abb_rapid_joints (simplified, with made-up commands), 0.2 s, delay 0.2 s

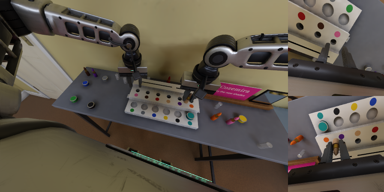R joints 102 30 -109 112 95 -75 75, 382 -87 101, 0 -1 -100, -8 100 -1, 18. L joints 103 43 -111 115 -87 75 -92, 391 157 95, 0 -1 -100, -31 95 -1, 35. Torso joints 421. Base. Head 18 55. Camera 109 22 443, 54 18 -82, 31 -95 0
T_ROB_R: MoveAbsJ [102.2,30.2,-108.8,112.2,95.3,-74.8,75.0], v10, fine, tool0;
T_ROB_R: g_MoveTo 18.4;
T_ROB_L: MoveAbsJ [102.5,43.4,-111.0,115.3,-87.0,74.6,-92.2], v10, fine, tool0;
T_ROB_L: g_MoveTo 34.6;
Set_torso [421.0];
Set_base [0.0,0.0,0.0];
Set_head [17.9,55.1];

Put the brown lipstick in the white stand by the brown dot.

T_ROB_R: MoveAbsJ [99.0,16.1,-107.3,98.6,96.4,-74.4,75.9], v300, fine, tool0;
T_ROB_R: g_MoveTo 13.6;
T_ROB_L: MoveAbsJ [104.1,58.3,-113.0,112.1,-87.3,76.9,-105.4], v300, fine, tool0;
Set_base [0.0,0.1,0.0];
Set_head [17.8,54.9];
